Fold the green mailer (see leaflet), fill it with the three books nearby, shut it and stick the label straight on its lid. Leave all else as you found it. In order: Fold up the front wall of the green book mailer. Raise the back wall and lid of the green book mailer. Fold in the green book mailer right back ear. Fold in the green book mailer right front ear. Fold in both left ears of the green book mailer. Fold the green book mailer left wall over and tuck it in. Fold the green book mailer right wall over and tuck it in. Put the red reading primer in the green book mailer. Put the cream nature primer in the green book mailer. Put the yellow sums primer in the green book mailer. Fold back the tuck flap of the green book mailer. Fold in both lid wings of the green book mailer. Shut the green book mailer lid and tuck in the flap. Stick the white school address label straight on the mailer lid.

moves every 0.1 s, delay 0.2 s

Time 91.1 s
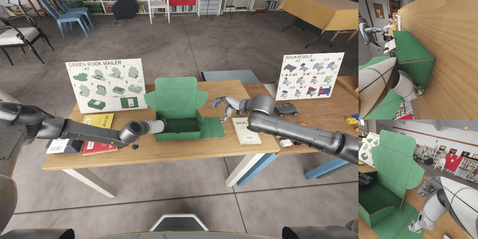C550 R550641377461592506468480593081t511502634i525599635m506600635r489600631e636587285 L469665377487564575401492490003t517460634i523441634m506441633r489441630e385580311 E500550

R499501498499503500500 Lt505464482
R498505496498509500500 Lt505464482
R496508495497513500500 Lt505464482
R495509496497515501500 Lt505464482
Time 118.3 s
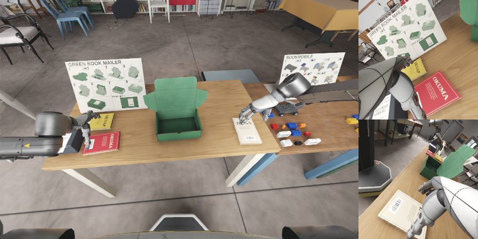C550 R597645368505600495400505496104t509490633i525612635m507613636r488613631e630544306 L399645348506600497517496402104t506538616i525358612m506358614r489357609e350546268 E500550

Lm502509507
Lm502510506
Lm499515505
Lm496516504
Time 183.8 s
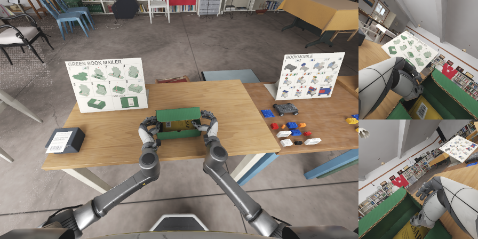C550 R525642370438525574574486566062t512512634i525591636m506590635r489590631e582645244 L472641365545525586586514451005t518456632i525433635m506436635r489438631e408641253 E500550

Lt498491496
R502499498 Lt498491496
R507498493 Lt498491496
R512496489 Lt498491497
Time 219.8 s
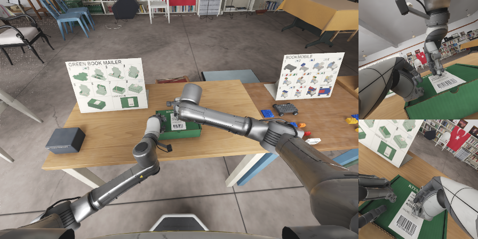C550 R498646375489599488483510598020t516537634i524564635m507583639r489565631e586605315 L480647365523576561513559421014t517461633i525432636m506431635r488432632e405638259 E500550

R502514473495504500500m500489501 Lt498511503
R502513472495504500500m499486500e504509491 L499503501t498512503
R503513473495503500500m498488500 Lt498513503
R502511475495503499500m498490499 Lt498514503
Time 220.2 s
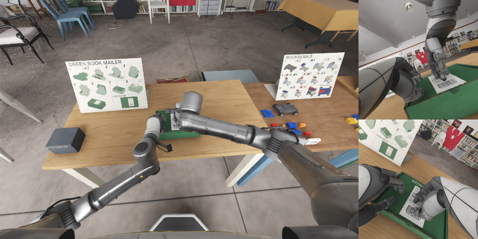C550 R498646365487599489488509599018t516537634i524564635m508578640r489565631e589609311 L480647365523576561513559421015t517462633i525432636m506431635r488432632e405638259 E500550

R496510484m498490499 Lt497515503
R490508495496501500500m499494499
R491506509m500496499 Lt497516503
R494504521m500501500 Lt497517503
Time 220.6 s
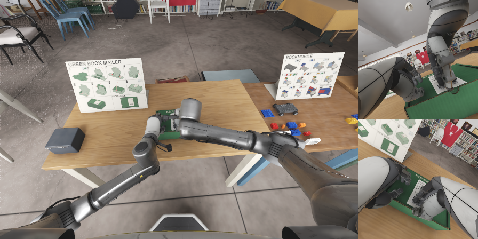C550 R496648360487598487491512599008t516537634i524564635m506558635r489565631e587611310 L480647365523576561513560421015t516463633i525432636m506431635r488432632e405638259 E500550

R498502528 Lt497518503
R499502529i501502501m501507502
R499502529m501508502r500503502 Lt497519502
R498502529i501504502m501510503e491490511 Lt497520502
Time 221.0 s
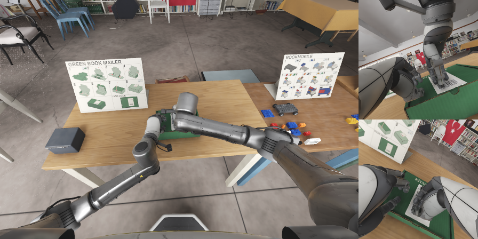C550 R495648370487598485491514599006t516537634i524561634m506557633r489562630e583608313 L480647365523576561513560421016t516464634i525432636m506431635r488432632e405638259 E500550

R499503529i501505502m501510504r499504502e491489511
R499504527i501505502m501510504r499505502 Lt496521503
R500504517i501507502m501511504r500506502 Lt496521503
Ri501507502m500511505r500506502 Lt496522503
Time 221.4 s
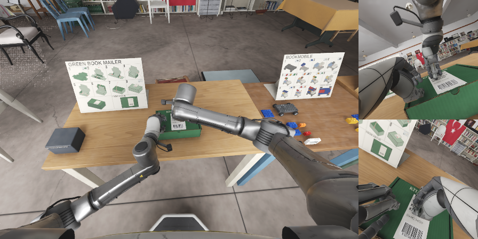C550 R494648382487598485491514599007t516537634i525561635m507560633r488562631e579604318 L480647365523576561513560421017t516464633i525432636m506431635r488432632e405638259 E500550

Ri501507502m500511505
R501505501i501507502m500511505r500506502 Lt496523503
R501503501t500498500i501508502m500513505r500508502 L499503499t496526502i500498500m500498500r500497500
R502494500t499495500i501513501m500518504r500512502 L499494499t495530501i500494500m500495500r500494500
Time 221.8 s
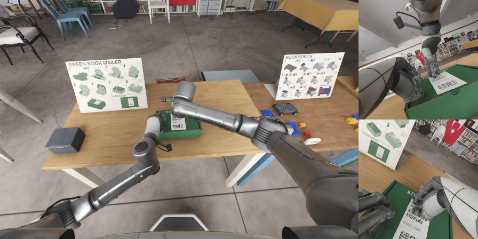C550 R494647383487598486491513599008t516537634i525563635m506562634r488564631e578603319 L480647365523576561513560421017t516465634i525432636m506431635r488432632e405638259 E500550

R505484499500499500500t499492500i500516500m500523503r500515501 L497484499498501501500t494535500i500491500m500492500r500491500e491494510
R518479494502494501500t498490500m500522501r500511499 L489479496495505503500t495534498i500489500m500490500r500489500
R532477487504490502500t498489500i499506499m500507498 L481478492492510505500t496527496i500489500m500489500r500489500
R541480482505488503500t498489500i500505500r500505499 L478479491491512506500t499506498i500489500m500489500r500489500
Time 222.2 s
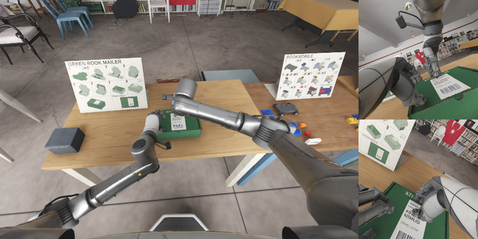C550 R497642381488598486488512599035t515530634i525578636m506584638r489579632e583601317 L478641364524578557510557418056t511495635i525423636m506423635r488422632e401635261 E500550

R545483482505487503500t498489500i500507500m500500499r500507500 L476482491490513506500t502490501i500490500m500489500r500490500e451458520
R547484483505486503500t498489500i500509500m500504499r500509500 L476484491489513506500t502484502i500493500e451452520
R546485483505486502500t499491500i500508500m500506500r500508500 L476484492489512506500t502488501e454448518
R547485483505486502500 L475484492489512506500
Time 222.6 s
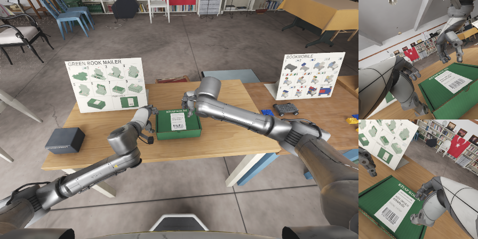C550 R515635375486599492470503595054t513516634i525586636m506587636r488587631e606598309 L468634360526588541489545411069t511495634i525410636m506410635r488410632e380619268 E500550

R547485483505486503500m500502500e551475470 L475484492489513506500
R546484483506486503500 L476484492489513506500
R547484482506486503500 L476484492489513506500
R547485482505486503500 L476484492490513506500
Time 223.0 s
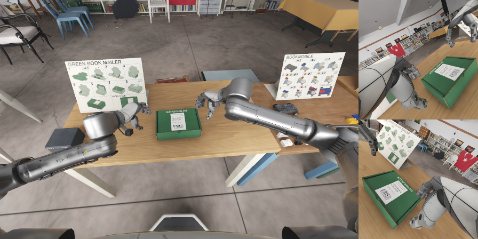C550 R537628368483599499449492585064t512511634i525591636m506591636r488591631e627589296 L456628355523595519466526409065t512490634i525409636m506409635r488409632e363594274 E500550

R544485484504487503500 L478485493490511505500
R528490490503492502500 L486490495493507503500
hold
hold
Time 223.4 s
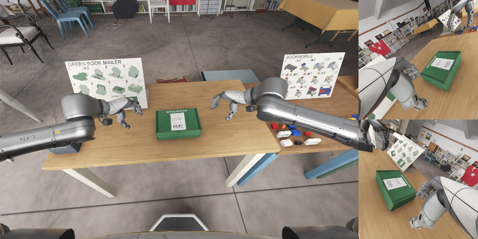C550 R551623363480598502437486576064t512511634i525591636m506591635r488591631e642576283 L449623353519598506454514412065t512490634i525409636m506409635r488409632e355572276 E500550

R499499500 L499500501
hold
hold
hold
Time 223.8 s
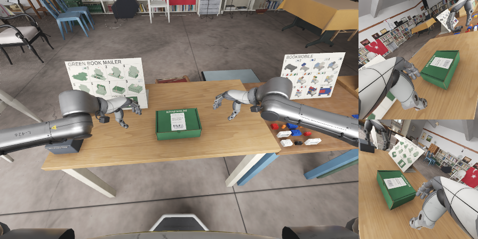C550 R551623363480598502437486576064t512511634i525591636m506591635r488591631e642575282 L448623353519598505453513413065t512490634i525409636m506409635r488409632e355571276 E500550

hold
hold
hold
hold
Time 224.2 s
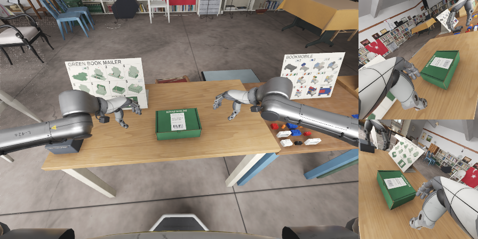C550 R551623363480598502437486576064t512511634i525591636m506591635r488591631e642575283 L448623353519598505453513413065t512490634i525409636m506409635r488409632e355571276 E500550

hold
hold
hold
hold
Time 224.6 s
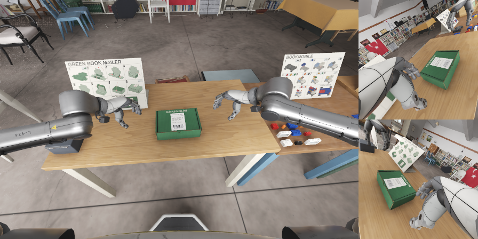C550 R551623363480598502437486576064t512511634i525591636m506591635r488591631e642575283 L448623353519598505453513413065t512490634i525409636m506409635r488409632e355571276 E500550

hold
hold
hold
hold
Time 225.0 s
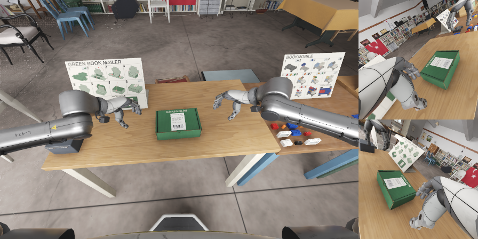C550 R551623363480598502437486576064t512511634i525591636m506591635r488591631e642575283 L448623353519598505453513413065t512490634i525409636m506409635r488409632e355571276 E500550

done
